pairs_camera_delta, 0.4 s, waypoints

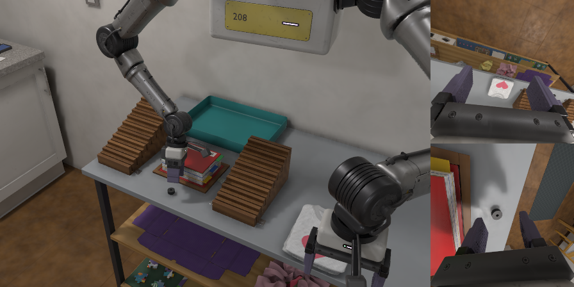R -130 104 1364, -7 96 28, -13 27 -96, 56. L 206 207 675, 0 82 57, -92 -23 33, 94. Base. Camera 943, 0 -82 -57

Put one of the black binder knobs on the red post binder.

R: position x=-20 y=+32 z=+17 rotation rx=+18.7 ry=-4.4 rz=-6.4 | L: position x=+0 y=+0 z=+0 | base forward=+0 left=+0 turn_left=+0.0
